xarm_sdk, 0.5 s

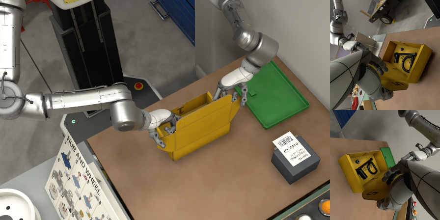R 634 -29 177, 40 13 -91, -31 95 0, 52, tips 13 15 134, 26 83 135, 7 84 135, -11 43 71. L 647 217 177, 38 -17 -91, 41 91 0, 52, tips 13 -15 134, 26 -84 136, 7 -83 135, -11 -43 71. Base. Camera 1364 -413 1646, -47 25 -85, 53 84 -5
right.set_servo_cartesian([634.3, -28.9, 176.7, -179.7, 24.9, -162.1])
right.set_gripper_position(425)
right.move_thumb(12.8, 15.5, 133.9)
right.move_index(25.7, 83.4, 135.5)
right.move_middle(6.9, 83.6, 135.0)
right.move_ring(-10.6, 43.2, 71.2)
left.set_servo_cartesian([647.0, 217.4, 176.6, 179.9, 24.8, 155.9])
left.set_gripper_position(425)
left.move_thumb(12.8, -15.5, 133.8)
left.move_index(25.6, -83.5, 135.6)
left.move_middle(7.0, -83.5, 135.5)
left.move_ring(-10.7, -43.3, 71.0)
base.move(0.0, 0.0, 0.0)

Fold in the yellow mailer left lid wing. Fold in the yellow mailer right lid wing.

right.set_servo_cartesian([621.9, -16.7, 176.8, -180.1, 23.6, -184.7])
right.set_gripper_position(385)
right.move_thumb(13.8, 20.3, 133.9)
right.move_index(25.7, 83.1, 135.5)
right.move_middle(6.8, 82.9, 135.0)
right.move_ring(-10.6, 43.3, 70.7)
left.set_servo_cartesian([633.7, 206.7, 176.9, 180.0, 23.6, 178.7])
left.set_gripper_position(391)
left.move_thumb(13.8, -19.3, 134.8)
left.move_index(25.6, -83.6, 135.6)
left.move_middle(6.9, -83.5, 135.5)
left.move_ring(-10.7, -43.0, 71.4)
base.move(0.0, -0.1, 0.0)
